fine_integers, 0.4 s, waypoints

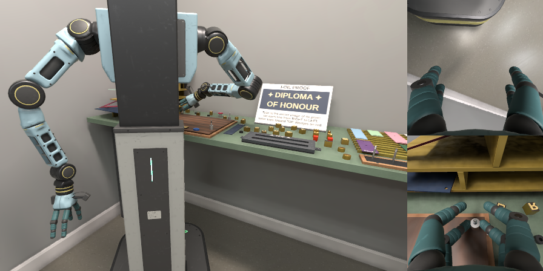R 524 -114 860, 48 69 -55, 82 -57 0, 28, tips 18 -22 131, 19 22 131, -19 15 130, -19 -15 130. L -41 358 480, -19 0 -98, -98 0 19, 112, tips 19 66 131, 19 -66 131, -19 -66 131, -19 66 131. Base. Camera -804 -84 1074, 95 -13 -29, -13 -99 2
52375,-11383,85954,-21580,-11209,-11675,2773,1850,-2192,13102,1857,2201,13095,-1857,1472,13033,-1857,-1462,12997,-4097,35767,47953,21254,-21206,-2010,11170,1859,6608,13105,1857,-6607,13105,-1857,-6607,13105,-1857,6608,13104,0,0,0

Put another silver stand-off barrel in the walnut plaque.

52336,-11382,85094,-21587,-11215,-11676,2796,1850,-2208,13107,1857,2193,13058,-1857,940,12866,-1857,-976,12825,-4098,35752,47963,21259,-21211,-2005,11170,1859,6610,13104,1857,-6607,13105,-1857,-6607,13105,-1857,6613,13102,-17,-15,-1
